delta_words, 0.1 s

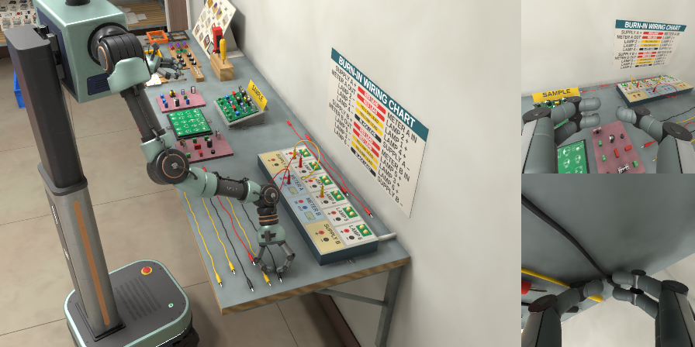R 47 1191 1130, 14 81 -56, 95 -26 -14, 10, tips 0 -14 129, 12 13 131, -12 13 131. L -297 874 1846, 95 33 -1, -1 0 -100, 18, tips 0 18 130, 12 -17 130, -12 -17 130. Base. Camera 1197, 0 59 81, 100 0 0

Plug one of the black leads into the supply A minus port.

R right 2 down 4 tipright 1 close 8t500503500i500495500m500495500 L right 1 tipaway 0 open 1t500501499i500500500m500500500 B500500500
